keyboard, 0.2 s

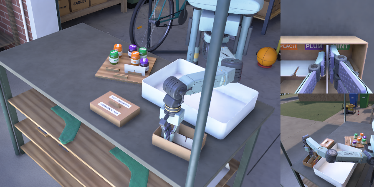R 149 904 963, 1 100 0, -84 0 55, 7. Base. Camera 957, 2 58 81, 100 -3 0

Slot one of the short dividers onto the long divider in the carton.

> r2 w1 z10
